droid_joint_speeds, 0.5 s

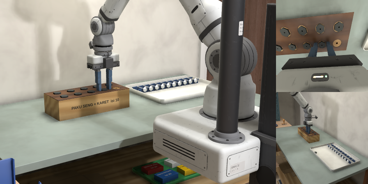R joints -10 36 103 0 41 11, 589 93 86, 0 0 -100, -1 -100 0, 31. Torso joints 574. Base. Camera -813 948 506, 78 -56 -26, -58 -81 0

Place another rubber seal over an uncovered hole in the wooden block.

[0.04, -0.08, 0.02, 0.00, 0.07, 0.01, 0.72, 0.000, 0.000, 0.000, 0.000]
